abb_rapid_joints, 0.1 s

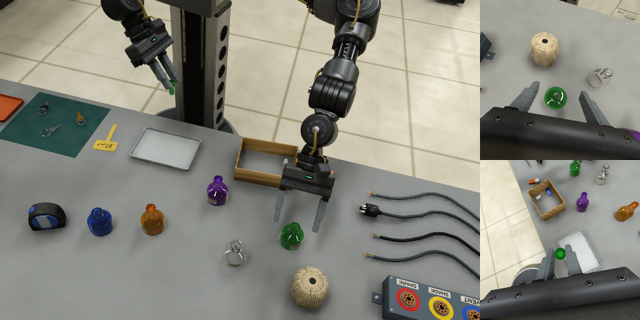R joints 90 -14 -75 75 -70 -4 -92, 470 249 1006, 2 58 -82, 100 -4 0, 21. L joints 93 72 -112 75 -31 -5 -75, 622 667 887, 66 13 -74, 20 -98 0, 78. Torso joints 691. Camera 1121 701 1613, -62 -23 -75, -43 90 8
T_ROB_R: MoveAbsJ [89.7,-14.0,-74.6,74.5,-69.5,-4.4,-91.8], vmax, fine, tool0;
T_ROB_R: g_MoveTo 20.6;
T_ROB_L: MoveAbsJ [92.7,72.2,-112.0,74.8,-30.9,-5.4,-75.0], vmax, fine, tool0;
T_ROB_L: g_MoveTo 77.8;
Set_torso [690.8];

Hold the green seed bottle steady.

T_ROB_R: MoveAbsJ [89.7,-14.0,-74.7,74.4,-69.5,-4.4,-91.8], vmax, fine, tool0;
T_ROB_R: g_MoveTo 0.0;
T_ROB_L: MoveAbsJ [89.2,71.1,-112.3,73.2,-27.4,-5.0,-74.8], vmax, fine, tool0;
T_ROB_L: g_MoveTo 65.8;
